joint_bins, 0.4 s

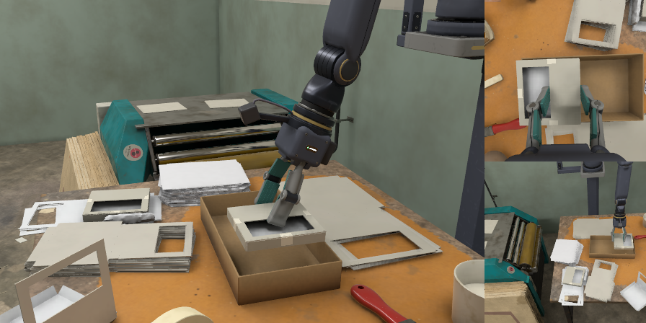R joints -31 62 -9 109 18 -12 13, 546 142 92, 41 -2 -91, -5 -100 0, 52. Camera 795 757 402, -30 -89 -34, -95 31 0

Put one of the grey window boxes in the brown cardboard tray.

125 134 128 126 131 125 129 124
